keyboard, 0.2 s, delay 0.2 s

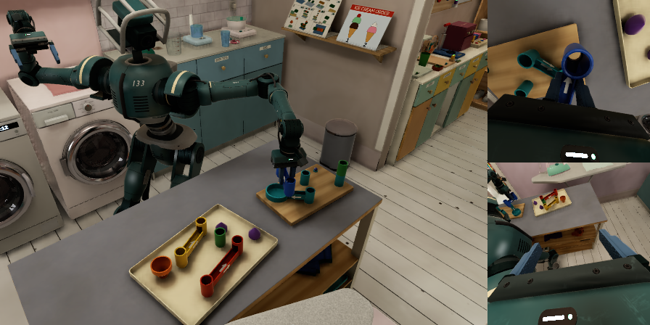R -728 415 1209, 51 55 -66, -77 -5 -63, 110. L 159 748 962, -1 100 0, -98 -1 -18, 26. Base. Camera 889, 1 57 82, 100 -1 0

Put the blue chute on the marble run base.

L> d11 f4 w11 e1 x26
